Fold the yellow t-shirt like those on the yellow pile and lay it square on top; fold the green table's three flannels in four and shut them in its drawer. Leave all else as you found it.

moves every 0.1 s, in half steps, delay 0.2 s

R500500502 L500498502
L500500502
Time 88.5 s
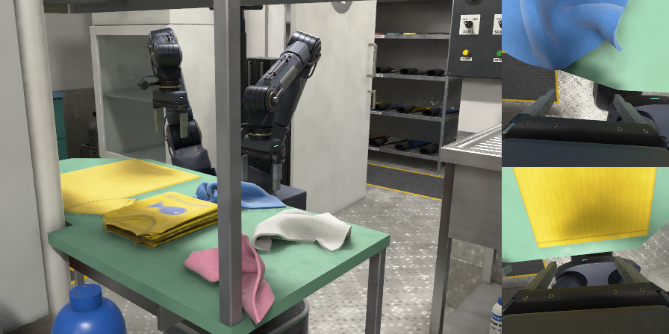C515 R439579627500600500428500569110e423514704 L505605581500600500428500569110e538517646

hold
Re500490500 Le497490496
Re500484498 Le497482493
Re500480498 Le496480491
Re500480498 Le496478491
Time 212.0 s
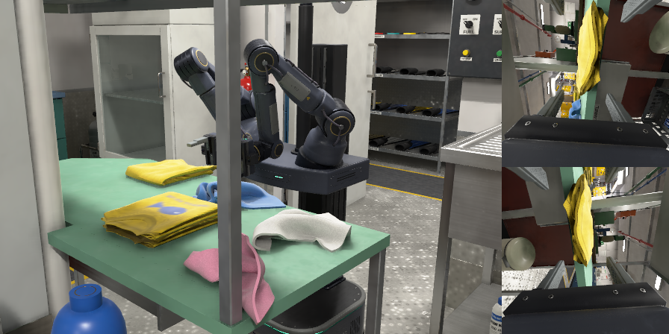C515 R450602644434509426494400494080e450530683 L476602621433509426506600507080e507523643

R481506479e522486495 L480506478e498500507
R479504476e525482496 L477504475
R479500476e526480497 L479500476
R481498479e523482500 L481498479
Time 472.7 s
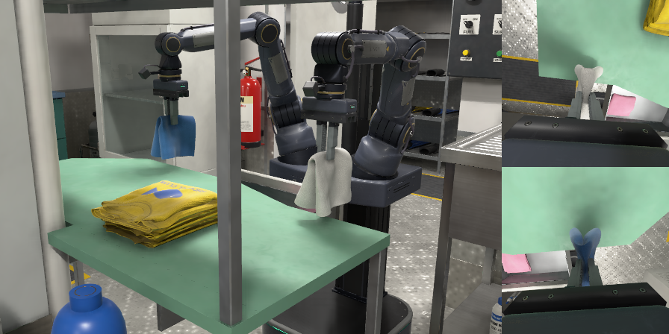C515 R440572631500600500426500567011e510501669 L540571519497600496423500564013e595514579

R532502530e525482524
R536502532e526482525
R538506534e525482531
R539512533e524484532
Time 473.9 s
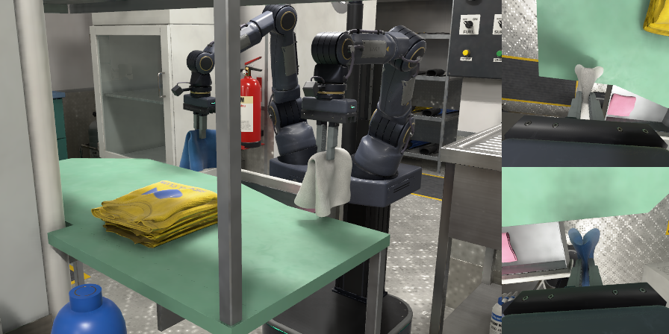C515 R460588645495600505426493567011e523494677 L540571519497600496423500564013e595514579

R512550493510500512500e526524443
R515544490510500512500
R520530484511500514500
R525522480513500516500
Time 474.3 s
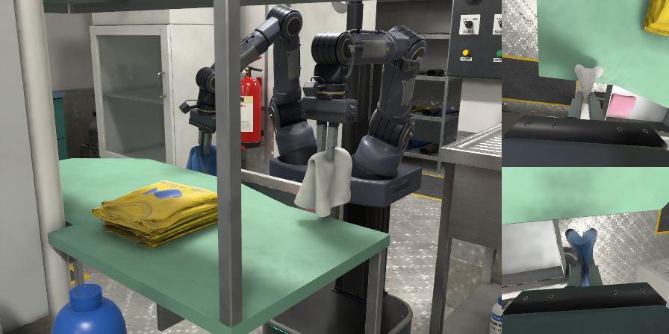C515 R462600643487598513427481566011e528499666 L540571519497600496423500564013e595514579

R528514477514500517500
R530512476514500517500 L500498503
R531510475513500516500
R531512475514500514500
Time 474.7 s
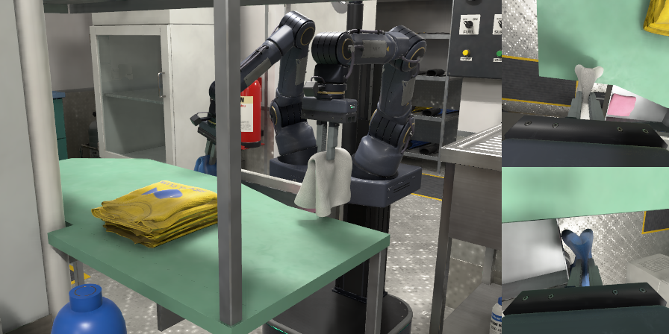C515 R467604639477595521430469564011e537503658 L540571519497600496423500564013e595514579

R533514474514500514500
R531514472513500516500
R533514474510500512500
R531514475509500511500
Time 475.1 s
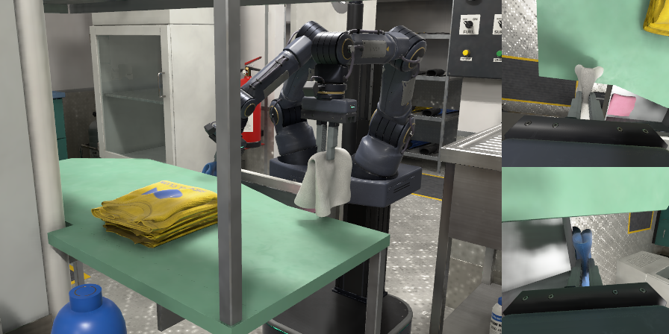C515 R475608632465588532435453560011e551514649 L540571519497600496423500564013e595514579

R528514477509500508500
R525512480509500508500
R520510484506500508500
R517510486505500506500e526530487
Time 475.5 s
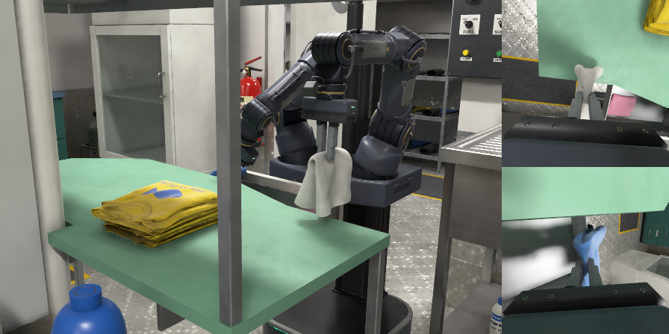C515 R481611626459583538439444556011e559522644 L540571519497600496423500564013e595514579

R514508489505500506500
R511504494504500505500
R507502497
hold
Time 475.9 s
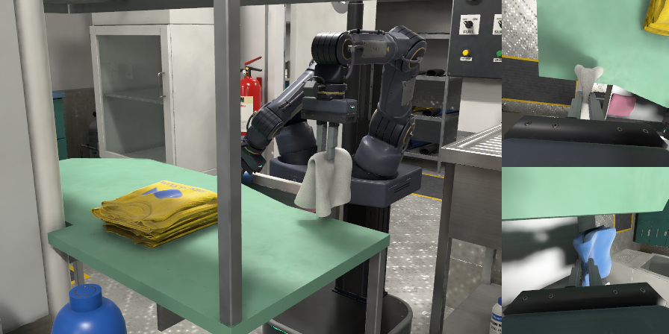C515 R484613623455580541441439554010e562526642 L540571519497600496423500564013e595514579

hold
hold
hold
hold
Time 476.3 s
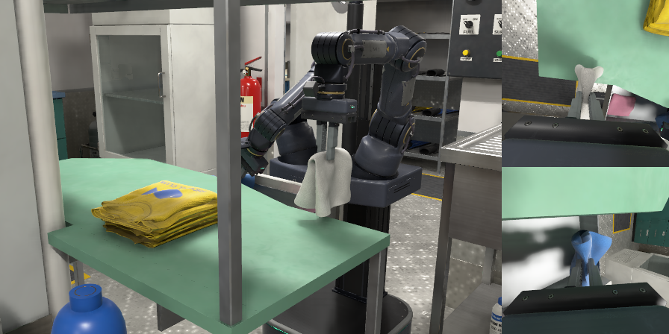C515 R485613622455579541442439553010e563527642 L540571519497600496423500564013e595514579

R497498503
hold
hold
hold
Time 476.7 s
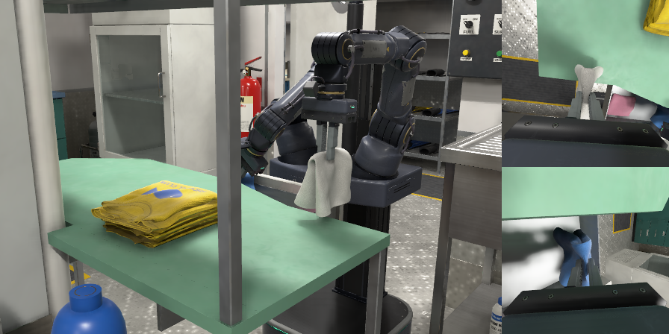C515 R485613622455579541442439553010e563527642 L540571519497600496423500564013e595514579

hold
hold
hold
hold
